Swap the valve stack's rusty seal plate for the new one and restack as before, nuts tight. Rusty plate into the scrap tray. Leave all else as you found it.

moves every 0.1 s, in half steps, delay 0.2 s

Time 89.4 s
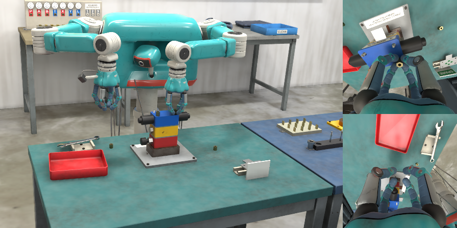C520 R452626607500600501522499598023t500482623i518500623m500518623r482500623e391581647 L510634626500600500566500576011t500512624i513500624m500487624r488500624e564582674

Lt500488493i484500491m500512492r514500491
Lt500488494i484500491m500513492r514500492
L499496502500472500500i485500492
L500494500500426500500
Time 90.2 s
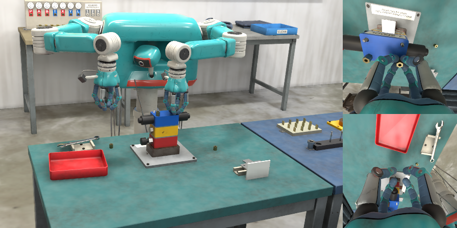C520 R452626607500600501522499598023t500482623i518500623m500518623r482500623e391581647 L510634626501600500503500600009t500511623i511500623m500489623r489500623e564582674

L500494500498376499500t500488494i484501491m500514492r516501491
L500492500498378499500t500487493i482501490m500516491r518501490
L500492500497378501500t500486492i480501488m500518489r519501488
L500492500497378501500i481501488
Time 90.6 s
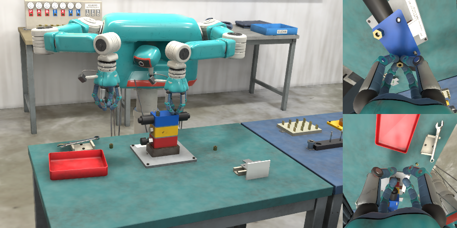C520 R452626607500600501522499598023t500482623i518500623m500518623r482500623e391581647 L510634626501600500424500564009t500511623i511500623m500489623r489500623e564582674

L500490500497378501500
L500490500498378499500r520501488
L500490500498378499500
L500490500497376501500e502504501
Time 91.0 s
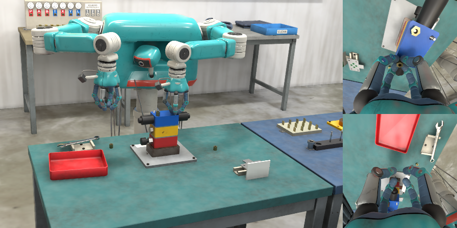C520 R452626607500600501522499598023t500482623i518500623m500518623r482500623e391581647 L510634626500600500402500481008t500511623i511500623m500489623r489500623e564582674

L500490500497376501500
L501494503500378500500
L501498503500378500500
L499496502498378499500
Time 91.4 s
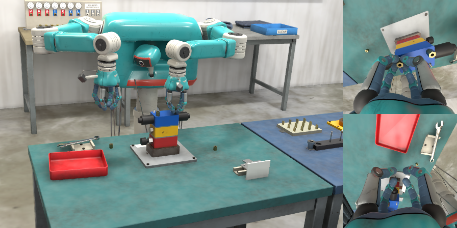C520 R452626607500600501522499598023t500482623i518500623m500518623r482500623e391581647 L510633626500600500454500411008t500510623i511500623m500489623r489500623e564583674

L499496502498378499500
L499496502498378499500
L499498502499378502500
L499496502499378502500t500486492i481501489r520501488
